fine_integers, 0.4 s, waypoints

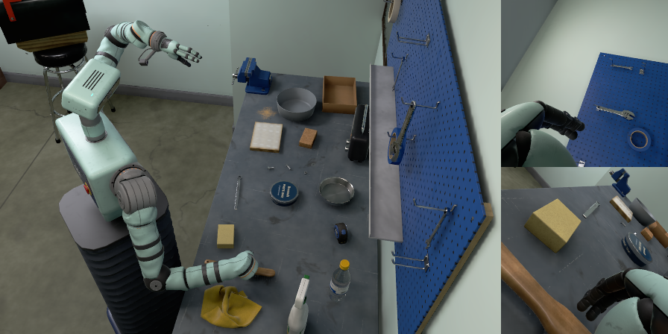R 278 -422 44, 0 1 -100, 71 70 0, 45, tips 12 11 104, 18 68 105, 3 68 105. L 350 -22 694, 61 -53 -59, 3 76 -64, 81, tips 13 10 103, 18 -89 104, 3 -90 105. Camera -212 -1172 1537, 39 57 -73, 82 -57 -1
27765,-42217,4383,-12039,-28943,-107,4486,1225,1051,10419,1762,6789,10502,304,6806,10467,34994,-2208,69397,-2527,23464,-8735,8060,1271,1033,10331,1781,-8903,10426,342,-8952,10525

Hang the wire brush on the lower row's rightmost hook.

27743,-42164,3415,-12048,-28954,-73,4113,1225,1452,10420,1762,6489,10502,304,6606,10467,34998,-2233,69394,-2527,23469,-8733,8060,1271,1029,10333,1782,-8897,10428,342,-8946,10526
